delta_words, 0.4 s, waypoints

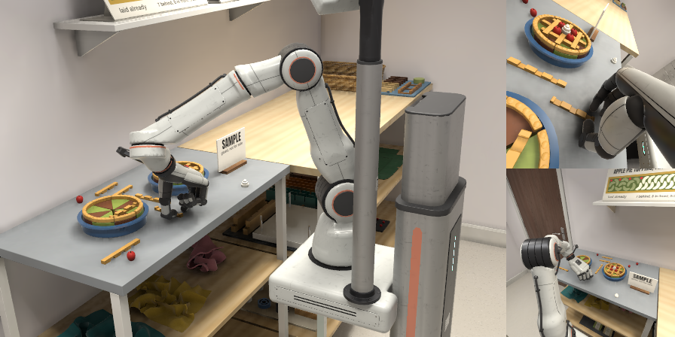R -231 701 1504, -9 99 6, 60 0 80, 8, tips 25 46 155, 25 89 157, 9 61 105, -14 57 94, -30 55 84. Base. Camera 1564, -1 35 94, 100 4 0

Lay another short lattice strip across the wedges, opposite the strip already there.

R left 15 up 4 away 10 tipnear 3 ccw 2 tipright 5t500500500i500500500m500500500r500500500l500501499 B500500500
